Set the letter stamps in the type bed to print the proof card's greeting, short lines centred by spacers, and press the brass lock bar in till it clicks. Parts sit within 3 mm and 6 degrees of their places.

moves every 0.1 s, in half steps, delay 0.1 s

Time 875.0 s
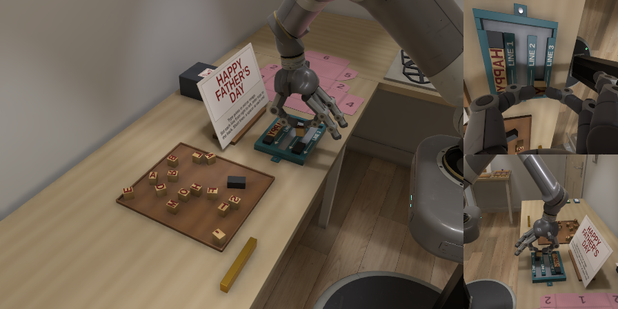C539 R549655474521597488586476454017t500478658i530605671m500518660r470605671e547533401

hold
hold
hold
hold
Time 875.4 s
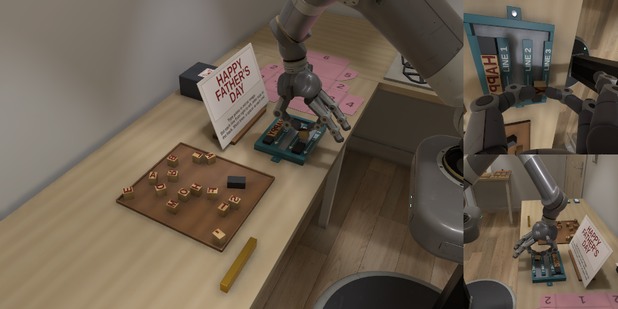C539 R550657474522597488585475453017t500478658i530605671m500518660r470605671e546534402

hold
R499510502500502500500
R501518503
R501518503
R501514503
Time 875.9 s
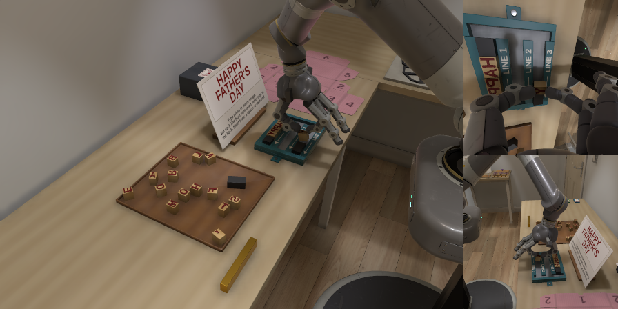C539 R550660475522597488584475452017t500478658i530605671m500518660r470605671e544536403

R500510500
R498508499
R498504499
R497502501502500501500
